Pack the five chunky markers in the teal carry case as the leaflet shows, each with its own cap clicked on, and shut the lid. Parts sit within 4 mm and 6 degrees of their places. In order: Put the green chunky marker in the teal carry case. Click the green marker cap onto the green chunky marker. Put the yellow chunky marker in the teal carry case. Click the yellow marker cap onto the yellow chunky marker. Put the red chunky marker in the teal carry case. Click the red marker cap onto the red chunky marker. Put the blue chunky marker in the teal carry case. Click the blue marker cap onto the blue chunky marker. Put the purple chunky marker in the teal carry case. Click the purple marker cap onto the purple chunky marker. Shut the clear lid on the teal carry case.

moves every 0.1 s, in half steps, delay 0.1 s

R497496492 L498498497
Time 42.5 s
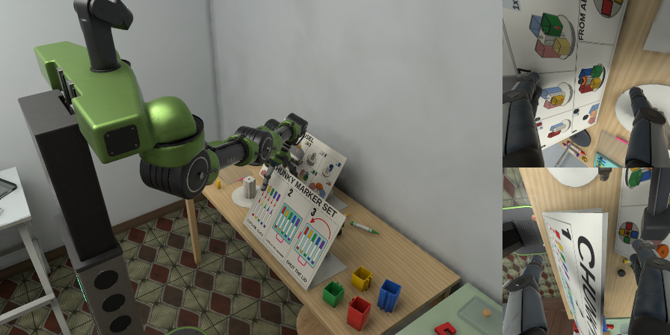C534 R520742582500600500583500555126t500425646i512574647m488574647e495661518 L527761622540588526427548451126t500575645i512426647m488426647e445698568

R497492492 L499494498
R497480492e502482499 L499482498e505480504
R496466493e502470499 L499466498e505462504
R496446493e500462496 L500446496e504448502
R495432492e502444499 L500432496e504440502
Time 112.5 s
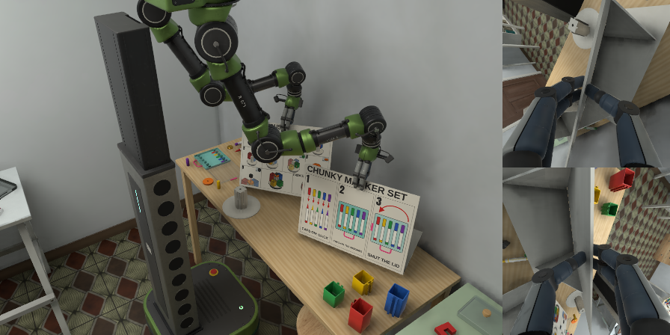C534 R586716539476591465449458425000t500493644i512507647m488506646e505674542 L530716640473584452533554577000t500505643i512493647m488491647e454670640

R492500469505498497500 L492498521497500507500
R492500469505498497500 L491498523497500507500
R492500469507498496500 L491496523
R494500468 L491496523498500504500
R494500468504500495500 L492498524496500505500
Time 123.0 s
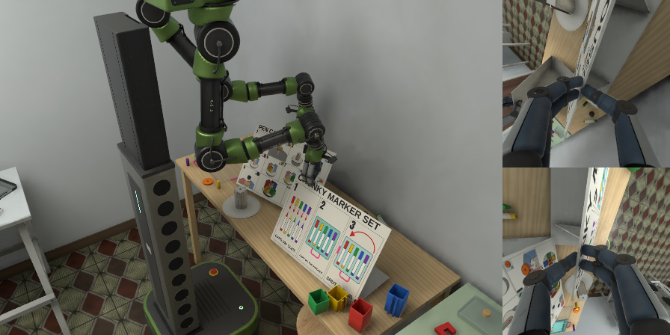C534 R546725556484596478442473423000t500484643i512501643m488496641e460680539 L544726636480587456543549576000t500501641i512488645m488484647e462665638

hold
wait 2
R504496498 L497498506
R511498499 L496498507
R521498500 L495498509
R530498503 L496498510
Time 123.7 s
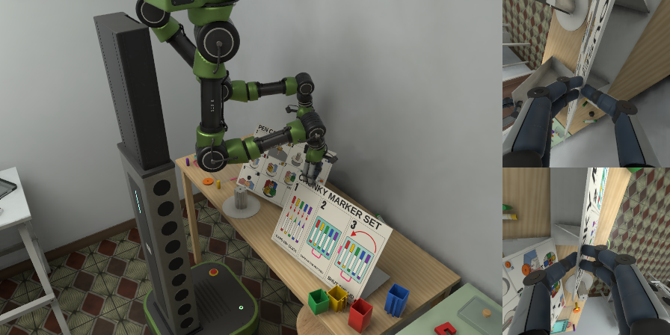C534 R547725556484596478442473423000t500484643i512501643m488496641e461680539 L544726636480587456543549576000t500501641i512488645m488484647e462665638

R537496507 L498498511
R543496506 L499498513
R541496508 L498498511
R540496507 L498498511
R533496506
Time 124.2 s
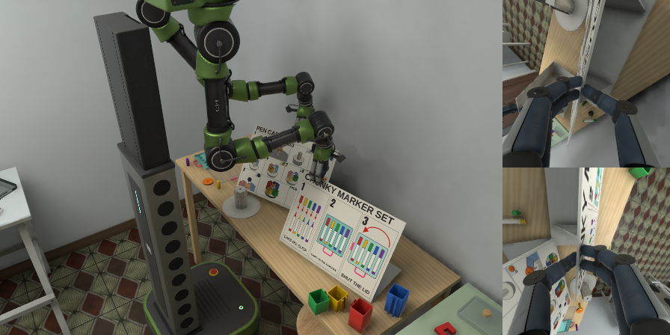C534 R554725558484596478443473423000t500484643i512500643m488496641e468680540 L545726638480587455542549576000t500501641i512488645m488485646e462665639

R526496504
R517496502 L496500507
Lt500482489m500523490
Rt500523489i500486492m500490495
hold
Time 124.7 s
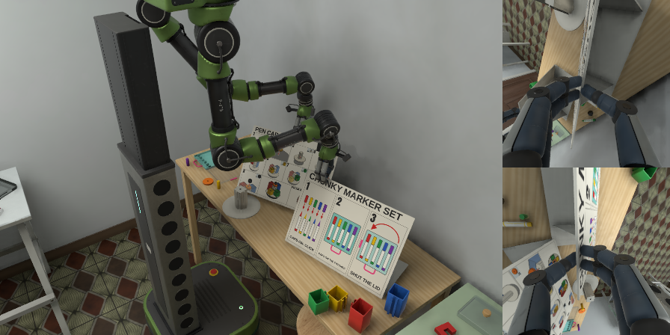C534 R558725559484596478443473422000t500484643i512499642m488497642e473680541 L545726638480587455542549577000t500501641i512487645m488486646e462665639

hold
R497498500
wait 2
Rm500489493
Rt500520491i500488494m500491495 L496498504t500484491i500516493m500518493
R497498497t500509497i500495498m500496498 Lt500493496i500507497m500508497
R498498496t500499500i500501500m500501500 Lt500501500i500499500m500499500
R498498493t500498500i500502500m500502500 L497496503t500502500i500498500m500498500
R498498496t500498499i500504500m500504500 L499498501t500503500i500498500m500498500
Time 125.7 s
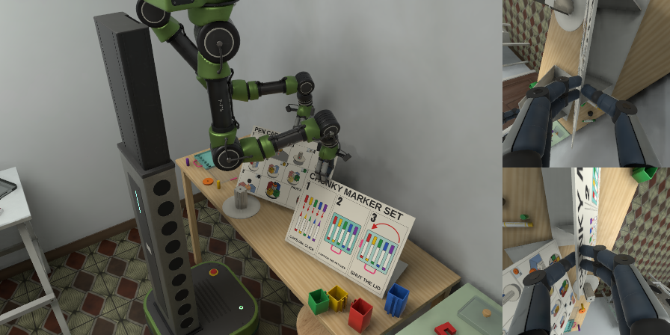C534 R558725559484596478443473423000t500482644i512499643m488497642e473680541 L545726638480587456542548577000t500502642i512486646m488484647e462665639

R490502505494504503500t500498499i500505500m500505500 L507502490500502500500t500504500i500498499m500498499
R482508516489508506500t500491500i500519502m500520503 L516510474501506501500t500516502i500490500m500491499
R474514528484510512500t500483501i500525504m500525504 L529516456502510504500t500524503i500481500m500482499
R469520537480514517500t500486501i500522503m500524504 L537522444502512504500t500521503i500486501m500487500
R469520540478514518500t500495501m500515502 L540524441502512504500t500513501i500495500m500496500
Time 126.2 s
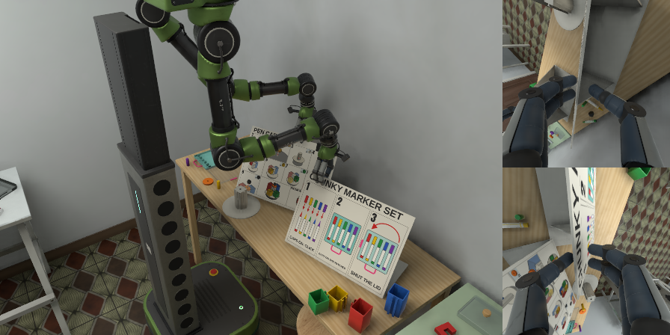C534 R557726559482595476442470425019t500474644i512511644m488509643e473680541 L546727637479588456543548576018t500512643i512478646m488477646e465663638

R471520538480514517500t500503501i500506501m500508501 L538522443502512504500t500506500i500501500
R476514529486510512500t500506500 L526516459t500503500i500502500
R484506518492506506500t500504500i500502500m500502500
L502502491500502500500
Ri500501500
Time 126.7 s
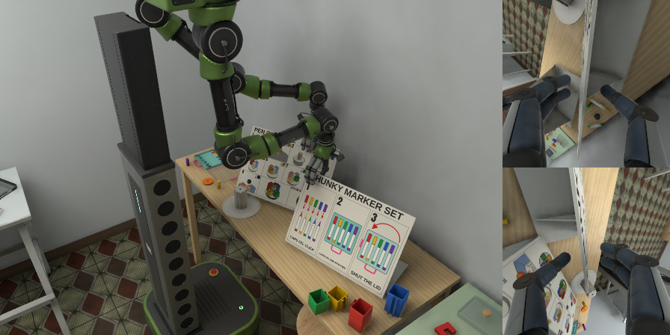C534 R552730566469589466440454435043t500468645i512529647m488529646e477680543 L554731626473587459547549573044t500530645i512469646m488469646e476654634

hold
L497498500
Rt500502500i500498500m500498500 Lt500498500i500502500m500502500
Rt500505500i500495500m500495500 Lt500496500i500504500m500504500
Rt500505500 Li500504500
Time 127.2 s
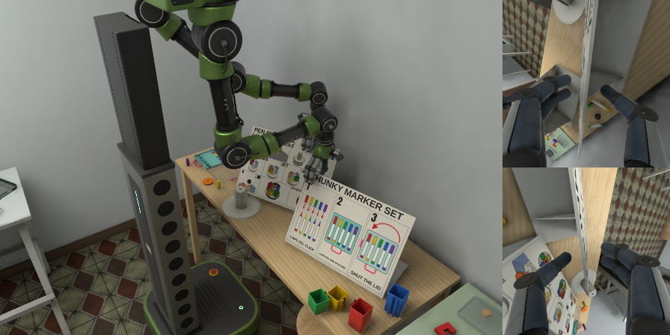C534 R551730566469588465440453435042t500470645i512529646m488529646e477680543 L554731626473587459548549573042t500529645i512471646m488470646e476654634

Rt500505500i500495500m500495500 Lt500496500i500504500m500504500
Rt500505500i500495500m500496500 Lt500496500i500504500m500504500
Rt500505500i500495500m500496500 Lt500496500i500504500m500504500
Rt500505500i500495500m500496500 Lt500496500i500504500m500504500
Rt500505500i500495500m500496500 Lt500496500i500504500m500504500
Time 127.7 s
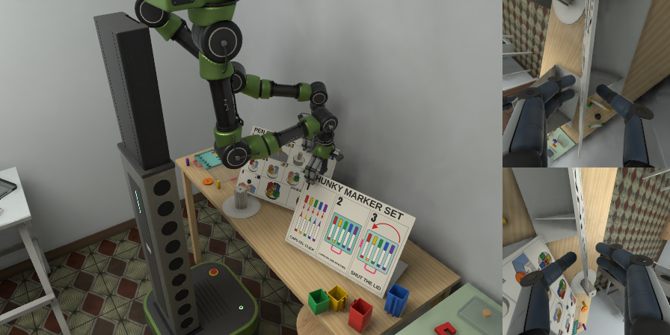C534 R551729566469589465440453435026t500478645i512521646m488522646e477680543 L554731626473587459548549573029t500523645i512477646m488476646e476654634

Rt500505500i500495500m500496500 Lt500496500i500504500m500504500
Rt500505500i500495500m500496500 Lt500496500i500504500m500504500
Rt500505500i500495500m500496500 Lt500496500i500504500m500504500
Rt500505500i500495500m500496500 Lt500496500i500504500m500504500
Rt500505500i500495500m500496500 Lt500496500i500504500m500504500
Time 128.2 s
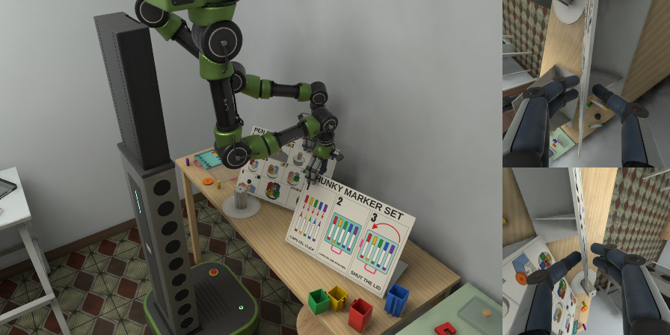C534 R551730566469588465440453435012t500485645i512514647m488516646e477680543 L554731626473587459548549573018t500517645i512482646m488482646e476654634

Rt500505500i500495500m500496500 Lt500496500i500504500m500504500
Rt500505500i500495500m500496500 Lt500496500i500504500m500504500
Rt500503500i500495500m500496500 Lt500496500i500504500m500504500
Rt500499500i500495500m500496500 Lt500496500i500504500m500504500
Ri500500499m500495500 Lt500496500i500504500m500504500
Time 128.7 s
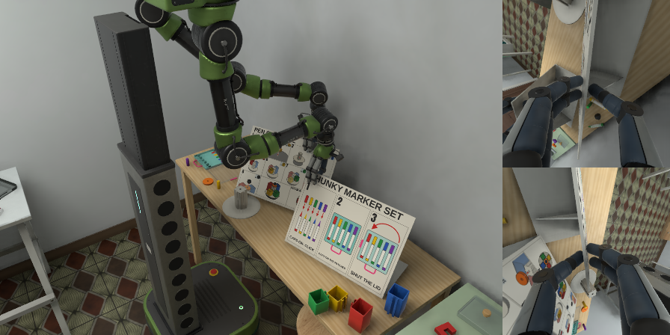C534 R551730566469589465440453435001t500491646i512508647m488510646e477680543 L554731626473587459548549573006t500511645i512488646m488488646e476654634

Ri500501499m500495500 Lt500496500i500499500m500504500
R497500500t500501499i500498499m500498500 Lt500496500m500499500
Rt500510495i500491497m500495497 Lt500496498i500505498m500503498
Rt500521490i500483493m500487493 Lt500487492i500514494m500512494
Rt500528483i500477488m500479488 Lt500478485i500521490m500521490
Rm500480489 Lt500477485i500521490m500521490
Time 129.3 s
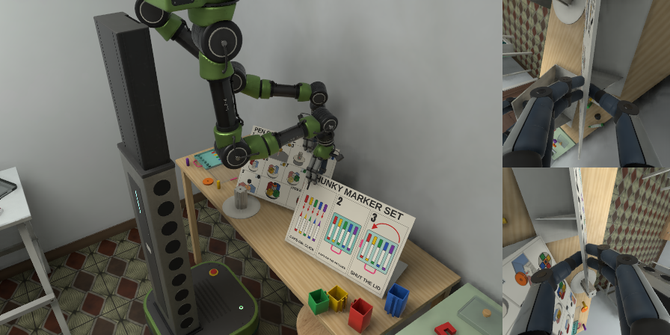C534 R551730566469588465440453435000t500491645i512506646m488507646e477680543 L554731626473587459548549573000t500507645i512490646m488490646e476654634

Rt500526484
Rt500525485
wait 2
R496496499
R493494496 L497496503
R491490492 L497492506
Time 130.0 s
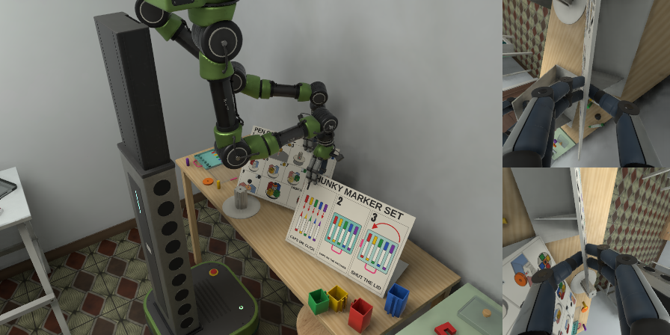C534 R551730566469588465440453435000t500492644i512506646m488506646e477680543 L554731626473587459548549573000t500505643i512491645m488491645e476654634

R490488491501500499500 L499490507
R488486489 L498490509
R488486489 L498490511499500499500
R487488488501500499500 L498490511
R488488486501500499500 L498490514
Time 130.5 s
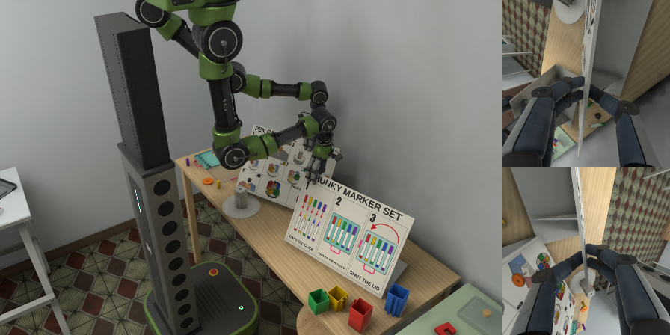C534 R550729565469589466439454435000t500492644i512505646m488506645e475680542 L554730626473587459548550573000t500505643i512491646m488491646e476654634

R488488486501500499500 L498492514
R487490485501500499500 L499492516501500499500
R488490484501500499500i500479488m500483490 L499492516
R486490482 L498490517500500497500t500479487i500522489m500522489
R488490481501500499500 L499490518
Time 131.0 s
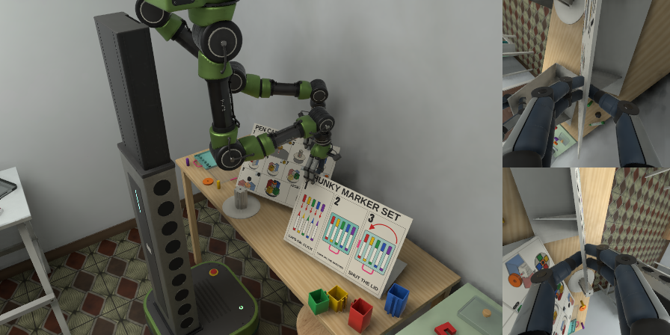C534 R548727564470590468439456434000t500491644i512505646m488505645e473680541 L554730627473587458548550572000t500505643i512491646m488490646e476654635

R486490482 L498492520
R486490479500500497500 L500490521
R486490479 L501490523t500479486i500522489m500521489
R485492478 L500490524
R485492478500500500500t500528483i500481489m500484491 L500490524
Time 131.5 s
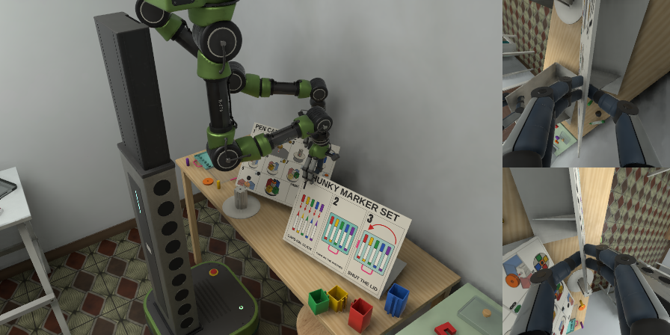C534 R547726562471591469438458434000t500490645i512504645m488504644e470680540 L555729628473586457548551572000t500503643i512489647m488489647e476654636

R485492478500500500500 L500490524501500499500
R486492479 L500490524
R489494482499500499500
L500494521503500497500
R497498500500500500500 L497498500500500500500
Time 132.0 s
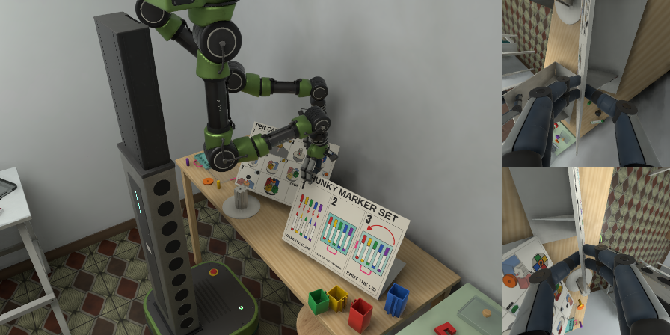C534 R545725560472591470438459433000t500489645i512502645m488502644e468680540 L555728629473586456548551571000t500500641i512486648m488485648e476654636

hold
L496498502
hold
hold
hold
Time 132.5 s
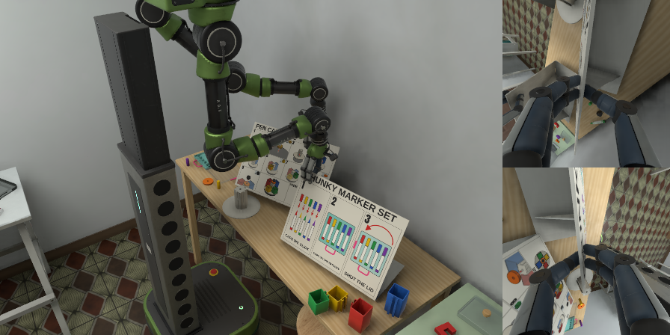C534 R545725561472591471438459433000t500489645i512503645m488502644e468680540 L554728627473586456548552571000t500500641i512486648m488485648e476654636

hold
R494496489497498500500 L497494516503500497500
R494496486494498500500 L495494520505498494500
R492496482494496500500 L495494523505496494500
R491496481 L494496524
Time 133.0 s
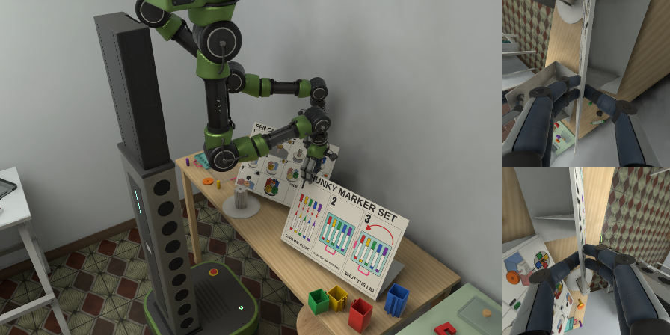C534 R545725561472591470438459433000t500489645i512503645m488502644e468680540 L554728628474586456548551571000t500500641i512486648m488485648e475655636

R490498478497496500500 L494494527503496497500
R489498476499496499500 L493496529503496497500
R490498475499496499500 L494494530501496499500
R489498474499496499500 L494494530501496499500
R490500472499496499500 L494494533501496499500
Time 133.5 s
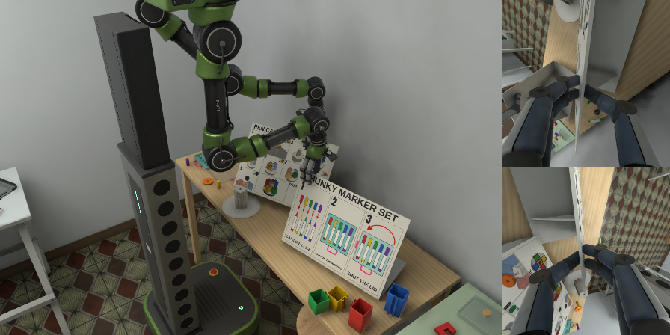C534 R544725559473591469440459431000t500488645i512502645m488502644e467680539 L553728629476586456547550573000t500499640i512485648m488484648e473657636

R489500471499496499500 L494494533503496497500t500485490i500529486m500528487
R496498502500500500500 L497498500500500500500
R499496507499500499500
hold
hold
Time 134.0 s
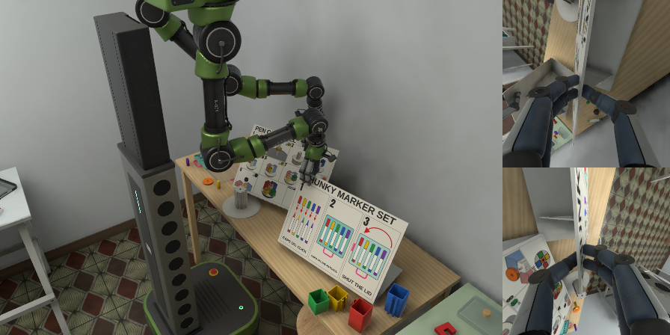C534 R544725558474592470441460430000t500487645i512502645m488500643e465680539 L553728629476586454545551573000t500498640i512484649m488483649e472657636

hold
hold
R499496501496500502500 L495492512504502498500
R505500507494502503500 L492490512507504498500
R511506515493506505500 L491490510510506498500
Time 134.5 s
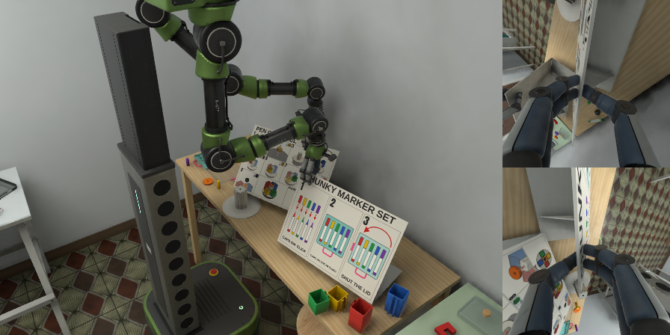C534 R544725559474592469441460430000t500487645i512502645m488500643e466680539 L553728629476586454546551573000t500499640i512484649m488483649e472657636

R514512518495508506500 L491492510510508498500
R514516518495508506500 L491496510510508498500
R512516516496506504500 L491500510510508498500
R509514514494506503500 L492500509t500483489i500527486m500526487
R505510510m500485491 L490500508506504500500
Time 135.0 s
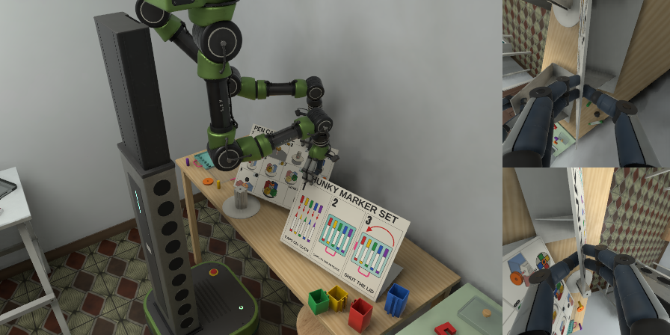C534 R547728562470589467440455434000t500488645i512502645m488502644e472680541 L552727630475588460549547573000t500500640i512485649m488485648e471659635

R502506504 Li500526487m500524488
L495498506
Rt500528484i500481489m500483490 L497498506503502500500
L497498506
R499500499
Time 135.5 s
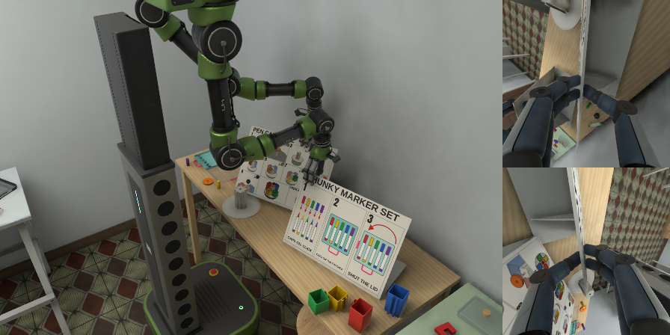C534 R548729564468589466439454436000t500489645i512503645m488503644e473680541 L551728630474589462550546573000t500500641i512486648m488486648e471659635

hold
Rt500522489i500486492m500486493 Lt500486491i500520491m500518492
R496496496t500508497i500495498m500495498 L497496506t500495497i500507498m500506498
R494494495t500499500i500501500m500501500 L498496509t500501500i500499500m500499500
Rt500498500i500502500m500502500 L498496509t500502500i500498500m500498500
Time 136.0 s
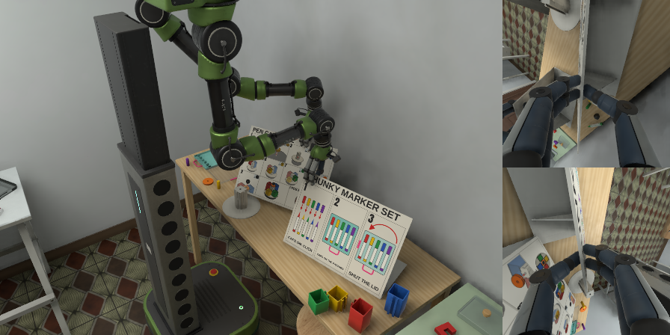C534 R548729564469589466439454436000t500488645i512503645m488503644e474680541 L551728630474589462550546573000t500501641i512485649m488485648e471659635

R495496493t500498499i500503500m500503500 L496496507t500503500i500498500m500497500
R506498487t500498499i500505500m500505500 L489498506t500504500i500498499m500498499
R523500475t500490499i500517501m500515501 L481500509t500516503i500492498m500491499
R549500455t500481499i500523501m500522502 L465504514t500524504i500486497m500484498
R571500437501500499500t500480499i500520501m500519502 L454506518499500501500t500522503i500486497
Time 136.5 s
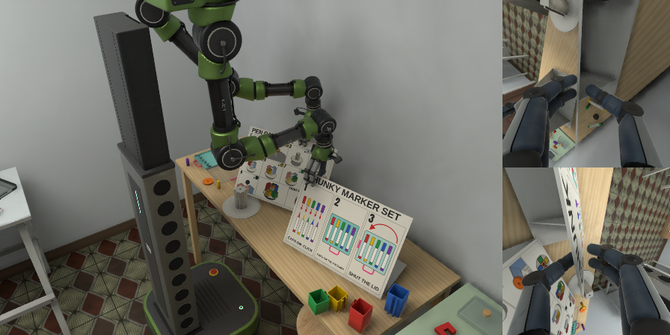C534 R550729561468589466439454436018t500478645i512514646m488513645e474680542 L550728632474589463551545573018t500512643i512477648m488477647e469660635

R588502424t500492500m500512501 L443510521t500514502i500494499m500495499
R598502416503500497500t500502501m500506501 L440510521497500500500i500501500m500501500
R601502413 L437512524497500500500m500503500
R599502412501498496500 L437510524496500502500
R591500418 L442510523t500501500
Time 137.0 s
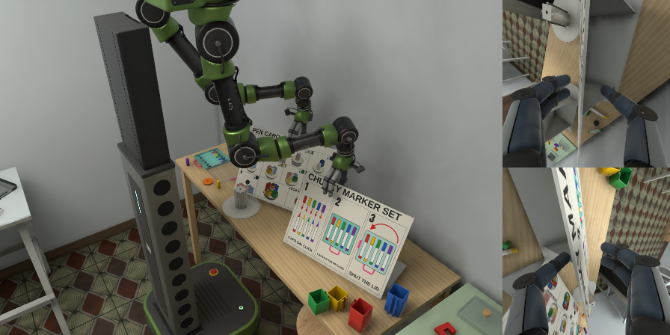C534 R568730546469589468438455435044t500468646i512529646m488529647e487679543 L540730636474589462550546573044t500530646i512470646m488469646e460667637

R579500431 L448508518m500501500
R553498454 L464506513
R529498475501500499500
hold
hold
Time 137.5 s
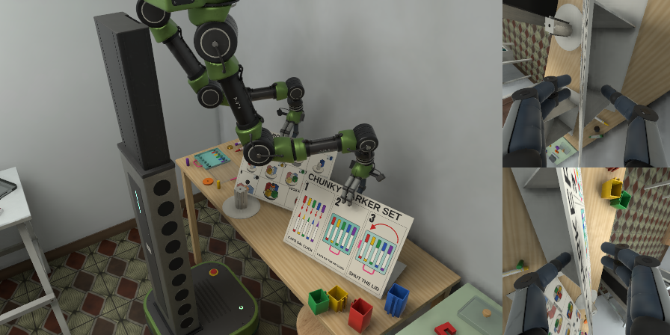C534 R580730535470590468438456435044t500468646i512529646m488529647e499676541 L532731639473588461550548572044t500531646i512470646m488470646e452671638

hold
hold
R500502506 L494496497
R505504510 L494494495
R505504510 L494494495500498500500
hold
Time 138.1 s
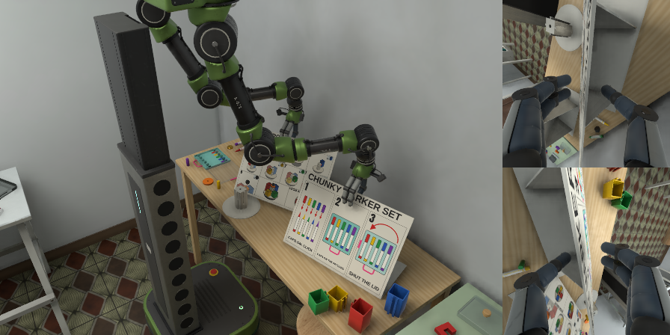C534 R581731536470590468438456435044t500469646i512529646m488529647e500676541 L532731638473588461550548572044t500531646i512470646m488470646e452671638

hold
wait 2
Rt500506500i500496501m500495500 Lt500495500i500504500m500505500
hold
Rt500506500i500495500m500495500 Lt500495500i500504500m500505500
Rt500506500i500494500m500494500 Lt500495500i500504500m500505500
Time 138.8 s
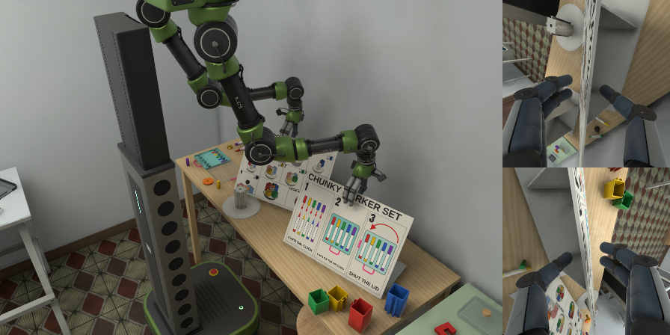C534 R581731536470590468438456435037t500473646i512527647m488526647e501676541 L531731638473588460549548573037t500527646i512473646m488473646e451671637

Rt500506500i500494500m500495500 Lt500495500i500504500m500505500
Rt500506500i500494500m500494500 Lt500495500i500504500m500505500
Rt500506500i500494500m500494500 Lt500495500i500504500m500505500
Rt500506500i500494500m500494500 Lt500495500i500504500m500505500
Rt500506500i500494500m500494500 Lt500495500i500504500m500505500
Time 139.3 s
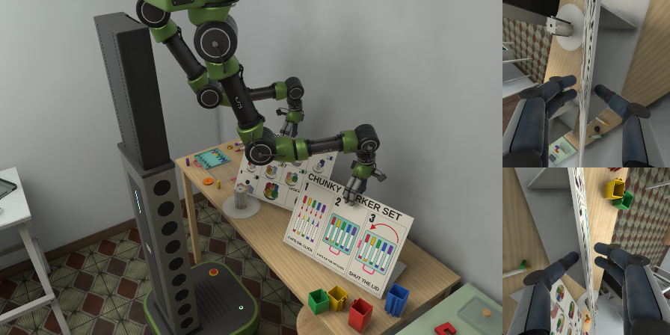C534 R581731536470590468438456435020t500481646i512519647m488518647e500676541 L532731638473588460549548573024t500520646i512478646m488480646e451671637

Rt500506500i500494500m500494500 Lt500495500i500504500m500505500
Rt500506500i500494500m500494500 Lt500495500i500504500m500505500
Rt500506500i500494500m500494500 Lt500495500i500504500m500505500
Rt500506500i500494500m500494500 Lt500495500i500504500m500505500
Ri500494500m500497500 Lt500495500i500504500m500505500
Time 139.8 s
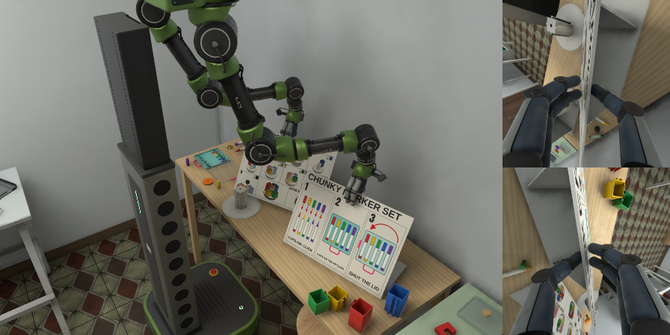C534 R581731536470590468438456435002t500490646i512510647m488510647e500676541 L532731638473588460549548573010t500513646i512484646m488487647e451671637

Rt500510495i500492496m500491496 Lt500495500i500504500m500505500
Rt500520488i500484491m500483491 Lt500500499i500504500m500505500
Rt500527481i500477486m500476486 Lt500501499i500504500m500505500
Rt500526483i500478488 Li500504500m500500499
Rt500526483m500477488 Li500504500m500499499
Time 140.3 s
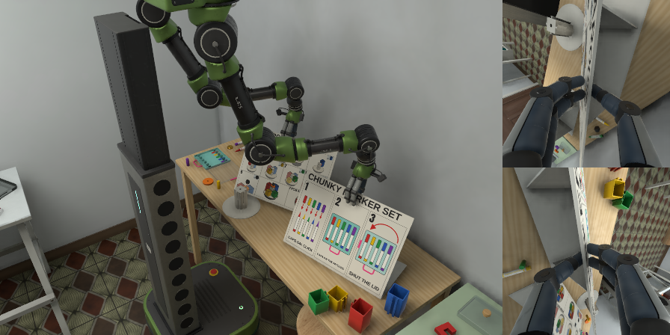C534 R581731536470590468438456435000t500494645i512507646m488508647e500676541 L532731638473588460549548573002t500511646i512490646m488493647e451671637

Li500504500
Lt500495498i500503499m500504499
Lt500485493i500510495m500513495
Lt500476486i500518490m500520490
Lt500474484i500520488m500521488
Li500520489m500521489
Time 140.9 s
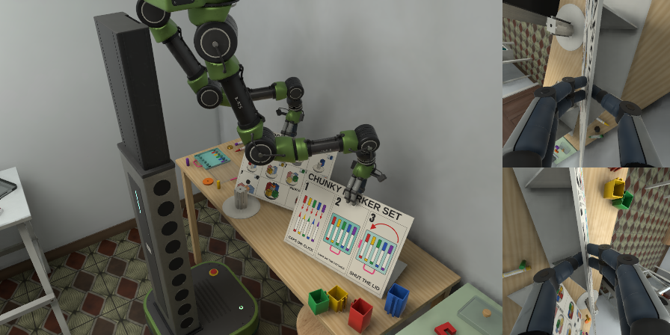C534 R581731536470590468438456435000t500494645i512507646m488508646e500676541 L531731638473588460549548573000t500508644i512494646m488494646e451671637

R497492500 L496494502
R496484502499498499500 L496486502500498500500m500521489
R493472502 L494472503
R492456503 L493456505503498500500
R486442503 L492442506
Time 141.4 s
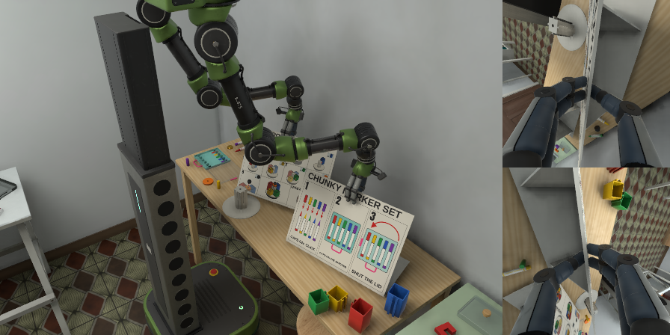C534 R581729536470590468439456434000t500494644i512507646m488507646e500676541 L531729638473588460549548573000t500508644i512494645m488494646e451671637

R482430502501502499500 L492430509504502498500
R475424501500506500500 L495424512504506498500
R470422500500508500500 L501422514506508497500
R466426499500512500500 L506426517506510497500t500476486i500519490m500523487
R462432498501512501500t500525485i500477488m500477487 L509434519506512497500
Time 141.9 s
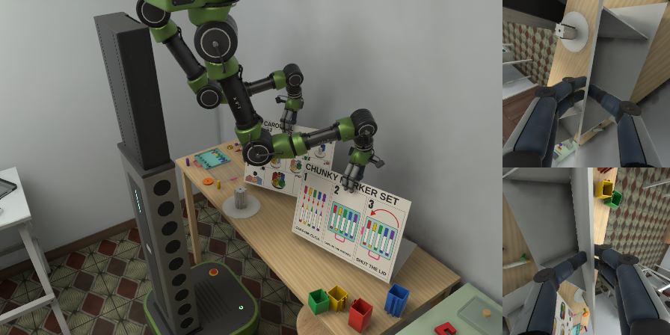C534 R578716537470590469437457436000t500494644i512508647m488507647e498677541 L531716640474589463552545573000t500508644i512495645m488494646e451671638

R456446498501516501500 L512446519506516497500
R452460497500516503500 L514460521506518497500
R445476496499518501500 L515476519505518494500
R440486494499520501500 L514486518505520494500
R435492495500522500500 L514492518505520494500
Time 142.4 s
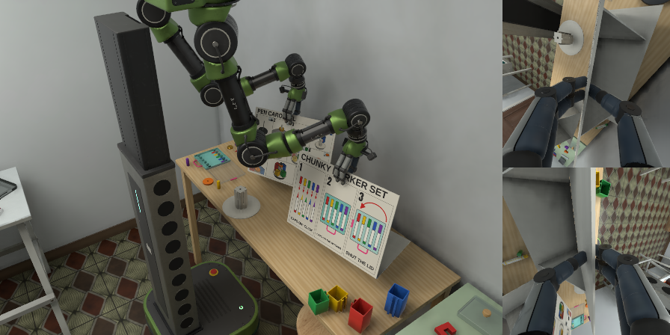C534 R569708536467590472430457443000t500494644i512508647m488507647e494678541 L534707644473591469560541568000t500508644i512495646m488494646e455669638

R432496495500522500500 L512494516507522493500
R428496496500522500500 L513496515507522493500
R425496497500522500500 L512498514507522493500
R423494498500522500500 L512498514507522493500
R425496499500524500500 L512498511507522493500
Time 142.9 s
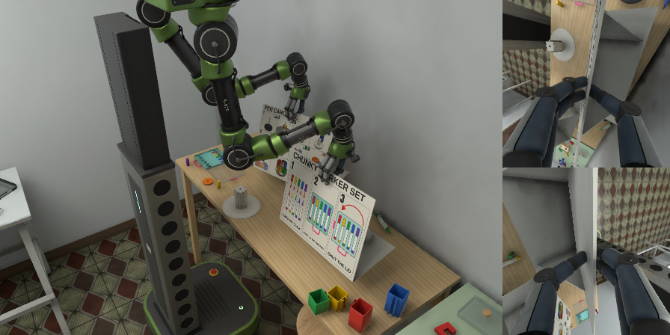C534 R556707535464590478422457454000t500494644i512508647m488507647e483680541 L537707647472593477571536560000t500508644i512495646m488494646e456669639

R426496501499522501500i500476487 L515496511507522493500
R429496503500522503500 L516496509505522494500
R434496505500522503500 L517496508504520493500
R439496504500522500500 L520498508504520493500t500477487i500518490m500524486
R448498504500520500500 L523498505504518493500
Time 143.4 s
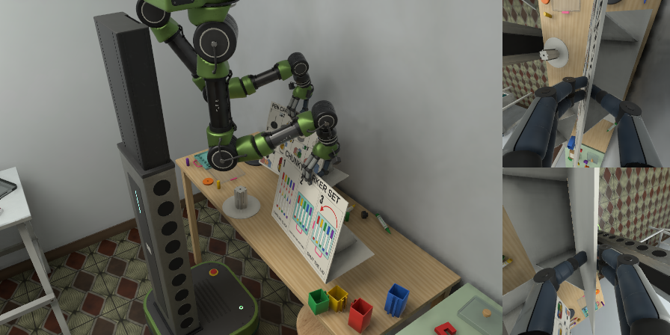C534 R543707536460590483417457466000t500494644i512508647m488508647e470680541 L541707649473595484581531550000t500508644i512495645m488494646e457668639

R455500505500518500500 L527498503503518494500
R463508505500516500500t500524486m500476487 L528506501503516494500
R469522504500514500500 L527522500503514494500
R476532503500512500500 L523532499503512494500
R482538502 L517538499501508496500
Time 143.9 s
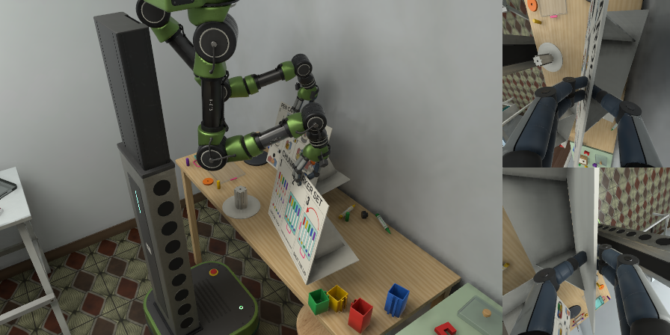C534 R535709537459590488413457476000t500494644i512508647m488507647e462680541 L546709649475596488587528540000t500508644i512495645m488494646e460666639

R486534501500506500500 L511534499501506499500
R489528501 L506528500501504499500
R493520502500502500500 L501520501
R494510500500502500500
hold
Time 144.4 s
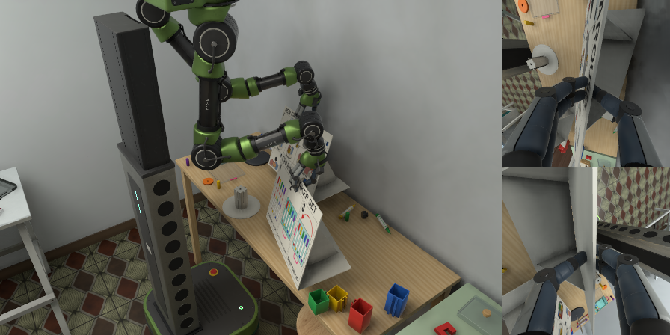C534 R533716537458590490412457479000t500494644i512508647m488507647e457679541 L549715649475596490589527537000t500508644i512495645m488494646e461665638

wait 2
Rt500523486i500475486m500476486
Li500517491m500525485
R492500500500498500500 L493498502
R483508504500494500500 L483502504
R473516506500492500500 L476508505
R468522506499492501500 L471512506500500500500
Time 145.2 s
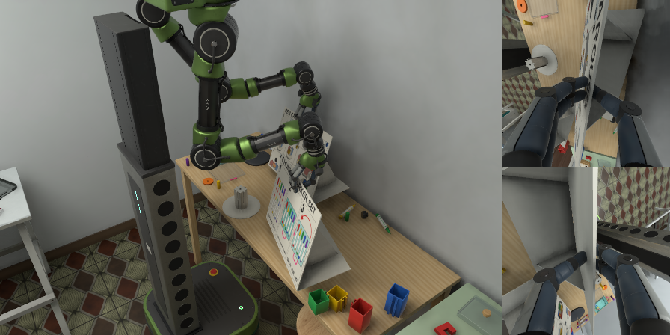C534 R533717537458590490412457479000t500494644i512508647m488507647e456679541 L548716649475596490589527537000t500508644i512495645m488494646e460666638

R473526506499492501500 L476516505
R486530503 L489518503
R506530500 L507522501
R522530496 L524526497499500501500
R534528496 L534530496
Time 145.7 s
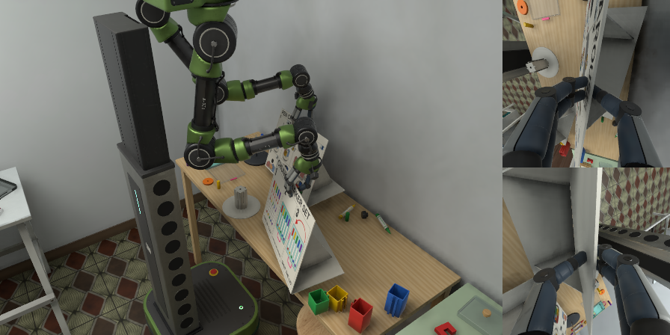C534 R529722538457590487414456475000t500494644i512508647m488507646e452678541 L545720650475596490589527537000t500508644i512495645m488494646e458668638

R538528494499500501500 L538532494
R535526494 L537532495
R532524494499502501500 L532530494
R528522496500504500500 L528528496
R524518495 L522524496
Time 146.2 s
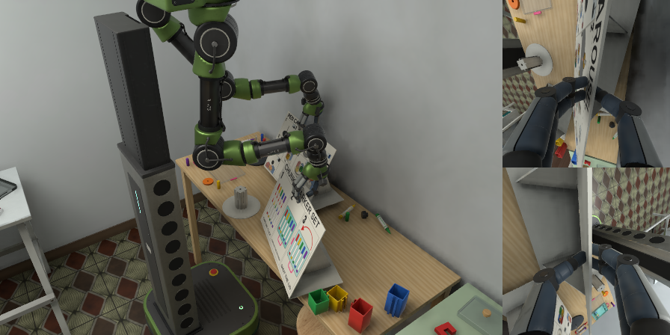C534 R536728537456589487414454476000t500494644i512508647m488507646e459680541 L553726649474596490589528536000t500509644i512495645m488494646e465663639

R517516496500504500500 L517520496i500516492
R513510498500504500500 L513514498
R508508500500504500500 L508508500
hold
hold
